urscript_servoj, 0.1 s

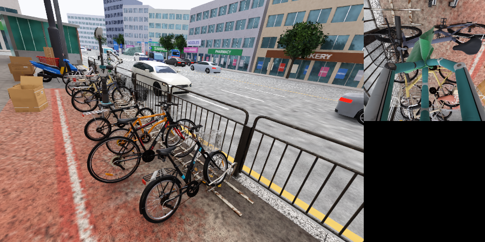R joints 132 57 -84 101 -68 115 167, 403 -251 1353, 22 0 -98, 45 89 10, 3, tips 0 -3 199, 8 6 199, -8 7 200. Torso joints 397. Base. Camera -4269 798 1707, 72 -58 -39, -59 -80 9
servoj([2.3068, 0.9965, -1.4730, 1.7708, -1.1807, 2.0123, 2.9221])
rq_move(251)
set_thumb([0.000, -0.003, 0.199])
set_index([0.008, 0.006, 0.199])
set_middle([-0.008, 0.007, 0.200])
set_torso([0.397])
set_base([0.000, 0.000, 0.0000])

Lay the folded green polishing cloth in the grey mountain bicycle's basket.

servoj([2.3081, 0.9951, -1.4724, 1.7726, -1.1796, 2.0123, 2.9248])
rq_move(238)
set_thumb([0.000, 0.013, 0.193])
set_index([-0.010, -0.005, 0.191])
set_middle([0.010, -0.006, 0.191])
set_base([0.014, -0.012, 0.0100])
